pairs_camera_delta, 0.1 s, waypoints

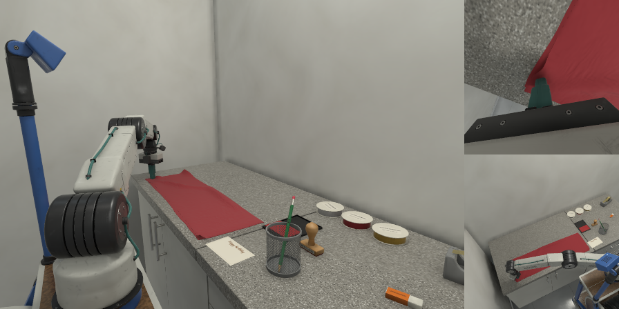R -403 112 1429, 3 98 20, 95 3 -32, 0. Camera 402, -3 -98 -20

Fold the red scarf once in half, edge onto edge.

position x=-14 y=+1 z=+5 rotation rx=+0.0 ry=+0.0 rz=+0.1
